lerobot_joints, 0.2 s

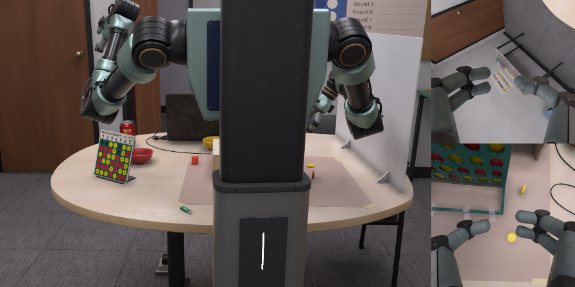R joints 29 25 82 58 -106 6, 560 -279 163, 7 53 -84, 100 1 9, 32, tips 0 -25 130, 12 24 130, -12 24 130. L joints 40 33 119 1 -100 -1, 603 462 487, 76 50 -42, -57 19 -80, 32, tips 0 25 130, 12 -24 131, -12 -24 131. Torso joints 697. Base. Camera -1015 165 570, 96 -7 -28, -7 -100 0
{"right_j1.pos": 29.5, "right_j2.pos": 24.9, "right_j3.pos": 82.0, "right_j4.pos": 57.5, "right_j5.pos": -106.4, "right_j6.pos": 6.0, "right_grip.pos": 25, "right_thumb_x.pos": 0.0, "right_thumb_y.pos": -25.4, "right_thumb_z.pos": 129.9, "right_index_x.pos": 11.5, "right_index_y.pos": 23.6, "right_index_z.pos": 130.5, "right_middle_x.pos": -11.5, "right_middle_y.pos": 24.2, "right_middle_z.pos": 130.4, "left_j1.pos": 39.9, "left_j2.pos": 32.7, "left_j3.pos": 118.6, "left_j4.pos": 0.6, "left_j5.pos": -100.3, "left_j6.pos": -1.2, "left_grip.pos": 25, "left_thumb_x.pos": 0.0, "left_thumb_y.pos": 24.9, "left_thumb_z.pos": 129.7, "left_index_x.pos": 11.5, "left_index_y.pos": -23.8, "left_index_z.pos": 130.7, "left_middle_x.pos": -11.5, "left_middle_y.pos": -23.9, "left_middle_z.pos": 131.0, "t1.pos": 697.5, "forward.pos": 0.0, "left.pos": 0.0, "turn_left.pos": 0.0}

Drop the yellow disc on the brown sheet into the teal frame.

{"right_j1.pos": 31.7, "right_j2.pos": 20.2, "right_j3.pos": 79.0, "right_j4.pos": 42.3, "right_j5.pos": -108.0, "right_j6.pos": 2.0, "right_grip.pos": 26, "right_thumb_x.pos": 0.0, "right_thumb_y.pos": -25.3, "right_thumb_z.pos": 129.9, "right_index_x.pos": 11.5, "right_index_y.pos": 23.9, "right_index_z.pos": 130.6, "right_middle_x.pos": -11.5, "right_middle_y.pos": 23.7, "right_middle_z.pos": 131.2, "left_j1.pos": 39.9, "left_j2.pos": 32.8, "left_j3.pos": 118.6, "left_j4.pos": 0.7, "left_j5.pos": -100.2, "left_j6.pos": -1.2, "left_grip.pos": 25, "left_thumb_x.pos": 0.0, "left_thumb_y.pos": 25.6, "left_thumb_z.pos": 129.0, "left_index_x.pos": 11.5, "left_index_y.pos": -23.2, "left_index_z.pos": 130.6, "left_middle_x.pos": -11.5, "left_middle_y.pos": -23.6, "left_middle_z.pos": 130.9, "t1.pos": 697.5, "forward.pos": 0.0, "left.pos": -0.1, "turn_left.pos": 0.0}
